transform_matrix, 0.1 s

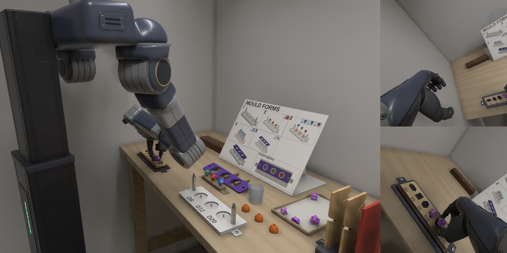R 358 146 39, 0 0 -100, 100 10 0, 11, tips 15 29 125, 16 65 126, 7 45 63, -10 43 56, -22 42 51. L 383 380 452, 0 -2 -100, -100 3 0, 54, tips 15 -12 124, 21 -81 126, 4 -82 125, -13 -82 122, -28 -84 109. Base. Camera -291 -759 469, 66 70 -26, 73 -69 -1
right matrix: -0.098 0.995 0.001 0.358 0.995 0.098 -0.001 0.146 -0.001 0.000 -1.000 0.039; gripper: 0.011; thumb: 0.015 0.029 0.125; index: 0.016 0.065 0.126; middle: 0.007 0.045 0.063; ring: -0.010 0.043 0.056; little: -0.022 0.042 0.051
left matrix: -0.027 -1.000 0.001 0.383 -0.999 0.027 -0.022 0.380 0.022 -0.002 -1.000 0.452; gripper: 0.054; thumb: 0.015 -0.012 0.124; index: 0.021 -0.081 0.126; middle: 0.004 -0.082 0.125; ring: -0.013 -0.082 0.122; little: -0.028 -0.084 0.109
base: 0.000 0.000 0.000

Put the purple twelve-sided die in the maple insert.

right matrix: -0.098 0.995 0.001 0.358 0.995 0.098 -0.001 0.145 -0.001 0.001 -1.000 0.038; gripper: 0.013; thumb: 0.015 0.027 0.125; index: 0.015 0.067 0.126; ring: -0.010 0.042 0.056
left matrix: -0.027 -1.000 0.001 0.383 -0.999 0.027 -0.021 0.380 0.021 -0.002 -1.000 0.452; gripper: 0.055
